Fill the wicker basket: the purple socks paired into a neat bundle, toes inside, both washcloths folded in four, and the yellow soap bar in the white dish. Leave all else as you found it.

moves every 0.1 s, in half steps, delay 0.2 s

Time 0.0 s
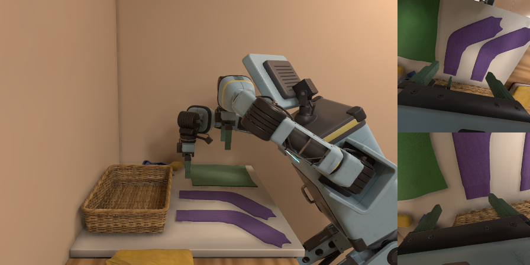C513 R492614565500600500504500400110e532569630 L526578541500600500505500400110e545539469

hold
R500496500 L500496500
R500486500e499498498 L500486500e490508502
R500472500e501490497 L502474499e486506504
R500462500e503478497 L502464499e492494506
R502454499e502474495 L501454502e495486509
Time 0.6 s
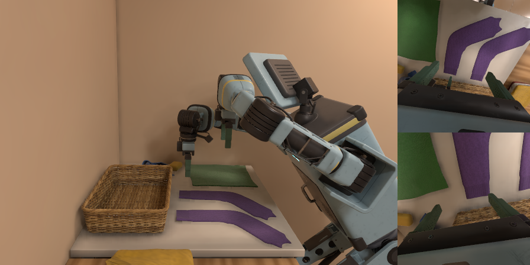C513 R492612565500600500504500400110e532569630 L527575541500600500505500400110e544539469

R500448500501500502500e504468494 L501448502501500502500e496480511
R498454501e505464496 L500452500e499474507
R500460500e505464496 L500460500e500472504
R500458500e505464496 L500458500e501470506
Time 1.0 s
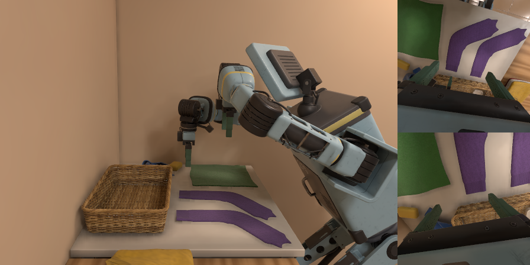C513 R492601565499600500504500400110e533563628 L527565541499600500506500400110e543536471

R499454498e505460496 L500454500e502466506
R500456500e505460496 L500458500e502466506
R500458500e506460498 L500460500e504466505
R500460500e506464498 L500460500e504468505
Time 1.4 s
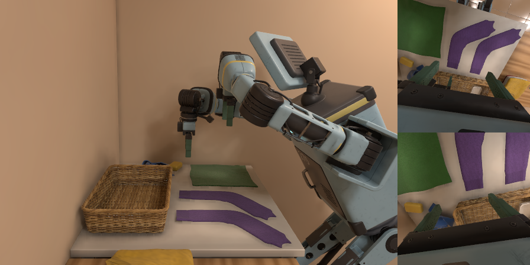C513 R492592565499600500504500400110e534555627 L527555541499600500506500400110e544530472

R502466499e506468498 L502464499e504470505
R500468500e506468498 L501468502e503472503
R500464500e507466497 L501466502e504470505
R500462500e507462497 L500464500e504466505
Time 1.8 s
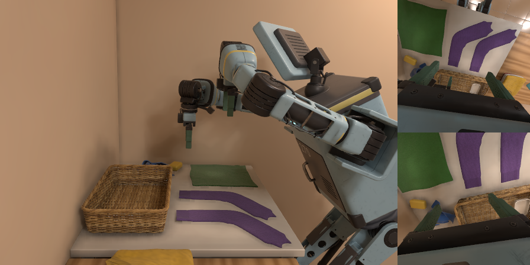C513 R492583565499600500504500400110e535547626 L527547541499600500506500400110e544523473

R500464500e509462496 L499462498e506468504
R500464500e509462496 L500464500e506468504
R500470500e510466493 L500468500e506472504
R500478500e512466493 L498476501e507474501
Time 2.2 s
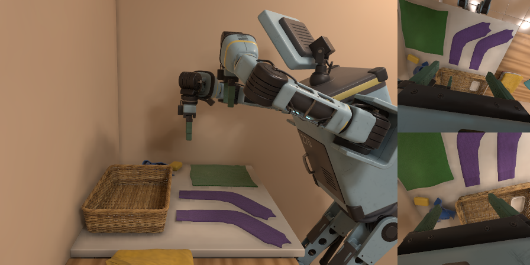C513 R492575565499600500504500400110e536538625 L527539541499600500506500400110e546516474

R499492498499500498500e508480494 L496490500
R500504500 L497504499499500498500
hold
R498494501
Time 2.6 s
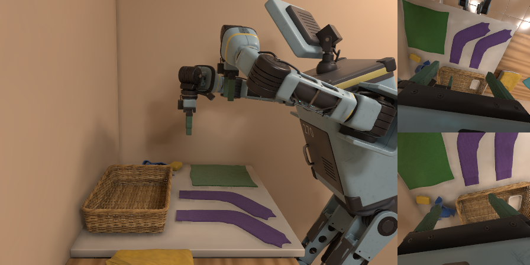C513 R492572565500600500504500400110e539531624 L527535541499600500506500400110e547510474

hold
hold
B500501501
B500506506
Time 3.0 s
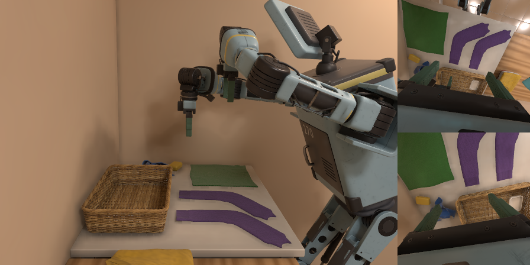C513 R492572565500600500504500400110e538532624 L527535541500600500506500400110e547511474

B501513514
B502521521
B502527527
B501530531
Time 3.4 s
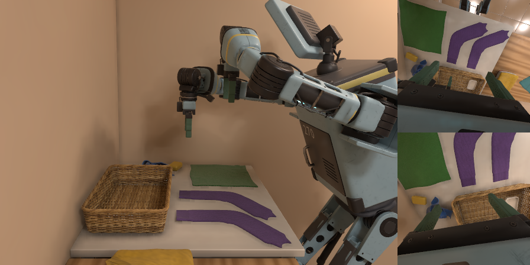C513 R491572558500600499507499400110e537532620 L527535535500600500508500400110e548511470

B501531533
B502531532
B502528529
L498500501 B501523524
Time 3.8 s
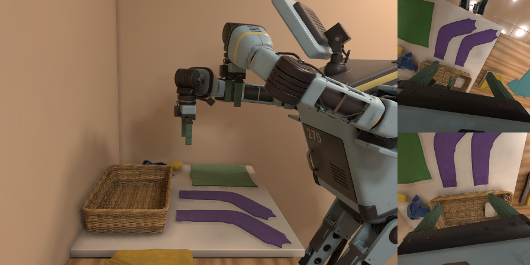C513 R491572530500600500517500401110e530532597 L528535511500600500518500402110e555511449

B501517518
B500509510
hold
hold
